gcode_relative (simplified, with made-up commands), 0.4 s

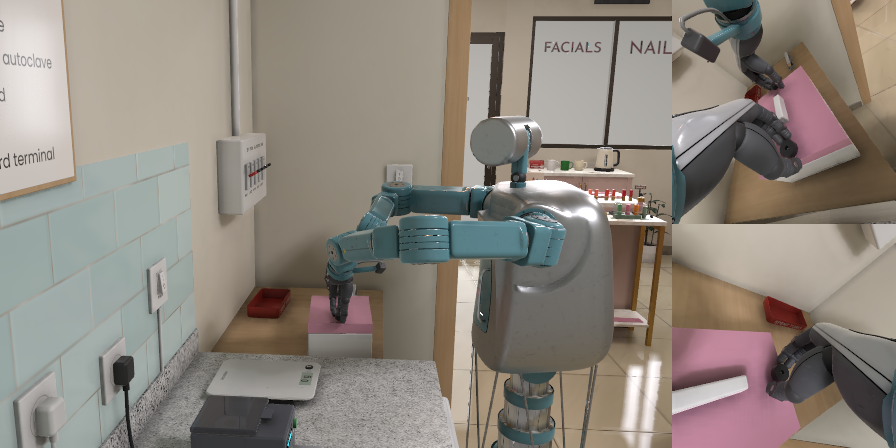R 511 -86 983, 0 0 -100, 73 -68 0, 34, tips 15 22 124, 21 71 125, 4 72 126. L 491 93 983, 0 1 -100, -30 95 1, 34, tips 15 -22 124, 21 -71 125, 4 -71 125. Base. Camera 369 1535 1508, 9 -98 -20, -100 -10 1

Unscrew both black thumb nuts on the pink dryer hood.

T1 G91 G1 X0.5 Y-2.4 Z-0.6 A-0.2 B0.4 C-39.7 S34.0
T2 G91 G1 X0.5 Y1.6 Z-0.2 A0.1 B0.1 C-40.0 S33.7
